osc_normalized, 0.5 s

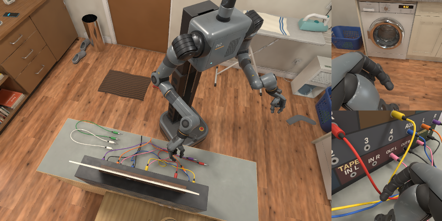R 395 -430 87, 50 -1 -86, -25 -96 -13, 11, tips 17 27 123, 25 65 125, 6 44 75, -13 40 67. L 482 239 167, 48 -30 -83, -35 -93 14, 12, tips 17 -27 123, 25 -66 125, 6 -44 75, -13 -40 67. Base. Camera 594 -684 1076, -43 31 -85, 52 85 5

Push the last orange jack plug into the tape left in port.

[0.142, 0.090, -0.225, -0.005, 0.007, 0.048, 0.76, 0.000, 0.000, 0.000, 0.000, 0.000, 0.000, 0.000, 0.000, 0.000, 0.000, 0.000, 0.000, 0.000, 0.000, 0.000, 0.000, 0.000, 0.000, 0.75, 0.000, 0.000, 0.000, 0.000, 0.000, 0.000, 0.000, 0.000, 0.000, 0.000, 0.000, 0.000, 0.000, 0.000, 0.000]
